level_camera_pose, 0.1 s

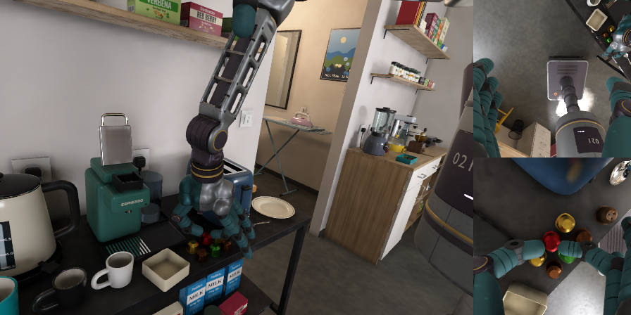R -28 469 669, 7 96 26, 99 -3 -14, 22, tips 0 -27 208, 37 133 229, 0 23 210, -37 133 229. L -7 -78 258, 0 100 0, 5 0 100, 202, tips 0 120 232, 37 -117 234, 0 -117 234, -37 -117 234. Camera 502, 4 30 95, 99 -13 0
R493617417507596526599497486022t500500500i500500500m500500500r500500500 L498480314500600500505500600202t500500500i500500500m500500500r500500500

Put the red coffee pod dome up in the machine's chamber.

R493610417507596526599497486007t500505498i500497501m500493497r500497501
